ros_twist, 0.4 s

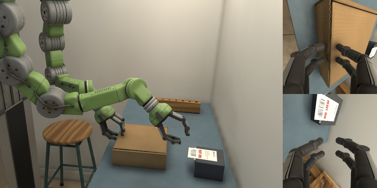R 688 -131 187, 75 -17 -64, 66 23 72, 28, tips 19 -22 146, 18 22 146, -18 22 147, -18 -22 146. L 408 38 78, 57 1 -82, 82 1 57, 25, tips 19 21 145, 18 -20 145, -18 -19 145, -18 22 146. Base. Camera 640 -1012 670, -12 93 -35, 99 13 3

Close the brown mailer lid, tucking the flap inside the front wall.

right_twist: {linear: {x: 0.027, y: 0.145, z: -0.142}, angular: {x: 0.54, y: 0.10, z: -0.27}}
right_gripper: {position: 0.027}
right_thumb: {thumb_x: 0.000, thumb_y: 0.000, thumb_z: 0.000}
right_index: {index_x: 0.000, index_y: 0.000, index_z: 0.000}
right_middle: {middle_x: 0.000, middle_y: 0.000, middle_z: 0.000}
right_ring: {ring_x: 0.000, ring_y: 0.000, ring_z: 0.000}
left_twist: {linear: {x: -0.001, y: 0.001, z: 0.005}, angular: {x: 0.00, y: 0.05, z: 0.00}}
left_gripper: {position: 0.028}
left_thumb: {thumb_x: 0.000, thumb_y: 0.003, thumb_z: 0.003}
left_index: {index_x: 0.000, index_y: -0.006, index_z: 0.004}
left_middle: {middle_x: 0.000, middle_y: -0.004, middle_z: 0.001}
left_ring: {ring_x: 0.000, ring_y: 0.003, ring_z: 0.001}
cmd_vel: {linear: {x: 0.000, y: 0.000}, angular: {z: 0.000}}
